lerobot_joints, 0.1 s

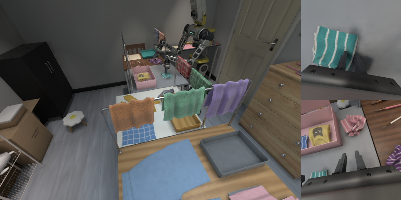R joints 20 -1 -9 109 -3 -94 9, 522 -174 960, 57 0 -82, -1 -100 -1, 26. L joints 21 -6 -39 80 -2 -98 37, 422 19 796, 14 12 -98, -1 -99 -12, 23. Torso joints 486. Base. Camera 882 1452 1583, -12 -76 -64, -98 21 -6
{"right_j1.pos": 19.9, "right_j2.pos": -1.0, "right_j3.pos": -8.7, "right_j4.pos": 108.9, "right_j5.pos": -3.2, "right_j6.pos": -94.3, "right_j7.pos": 8.5, "right_grip.pos": 23, "left_j1.pos": 21.1, "left_j2.pos": -6.2, "left_j3.pos": -38.8, "left_j4.pos": 79.7, "left_j5.pos": -1.9, "left_j6.pos": -97.8, "left_j7.pos": 37.2, "left_grip.pos": 21, "t1.pos": 485.7, "forward.pos": 0.0, "left.pos": 0.0, "turn_left.pos": 0.0}

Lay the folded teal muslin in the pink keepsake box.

{"right_j1.pos": 20.0, "right_j2.pos": -1.0, "right_j3.pos": -8.7, "right_j4.pos": 108.8, "right_j5.pos": -3.3, "right_j6.pos": -94.3, "right_j7.pos": 8.5, "right_grip.pos": 23, "left_j1.pos": 21.1, "left_j2.pos": -5.8, "left_j3.pos": -38.7, "left_j4.pos": 79.5, "left_j5.pos": -2.0, "left_j6.pos": -97.7, "left_j7.pos": 37.1, "left_grip.pos": 19, "t1.pos": 485.5, "forward.pos": 0.1, "left.pos": 0.1, "turn_left.pos": 0.0}
